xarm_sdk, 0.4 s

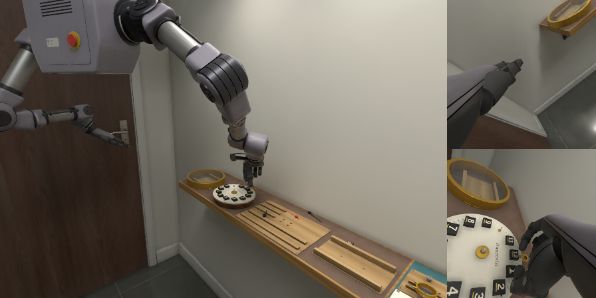R 257 -471 60, 3 -1 -100, 93 38 2, 13, tips 15 27 108, 23 67 110, 5 43 74, -11 41 66, -27 37 59. L 241 239 108, 0 0 -100, -82 57 0, 29, tips 56 -104 75, 30 -143 96, 5 -153 102, -20 -145 97, -44 -123 85. Base. Camera -623 -716 466, 89 36 -28, 37 -93 0
right.set_servo_cartesian([257.3, -471.4, 59.5, 178.8, 1.2, 112.3])
right.set_gripper_position(117)
right.move_thumb(15.4, 26.7, 108.4)
right.move_index(22.7, 66.5, 110.2)
right.move_middle(5.0, 43.2, 74.1)
right.move_ring(-11.4, 40.5, 65.5)
right.move_little(-27.0, 37.4, 59.4)
left.set_servo_cartesian([240.8, 239.3, 108.0, -179.7, 0.1, -124.6])
left.set_gripper_position(260)
left.move_thumb(55.6, -103.8, 74.7)
left.move_index(30.3, -142.9, 96.4)
left.move_middle(5.0, -153.4, 102.4)
left.move_ring(-20.1, -144.7, 97.2)
left.move_little(-44.4, -122.5, 85.1)
base.move(0.0, 0.0, 0.0)

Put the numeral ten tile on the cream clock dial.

right.set_servo_cartesian([251.3, -474.7, 67.9, 178.7, 0.1, 139.5])
right.set_gripper_position(118)
right.move_thumb(15.5, 26.8, 108.4)
right.move_index(23.0, 66.7, 110.2)
right.move_middle(5.0, 43.1, 74.1)
right.move_ring(-11.5, 40.4, 65.0)
right.move_little(-27.2, 37.3, 59.5)
left.set_servo_cartesian([241.1, 238.9, 108.0, -179.7, 0.1, -124.6])
left.set_gripper_position(255)
left.move_thumb(55.4, -103.9, 74.6)
left.move_index(30.0, -142.8, 96.6)
left.move_middle(5.0, -152.9, 102.9)
left.move_ring(-20.1, -144.6, 97.3)
left.move_little(-44.2, -122.8, 85.3)
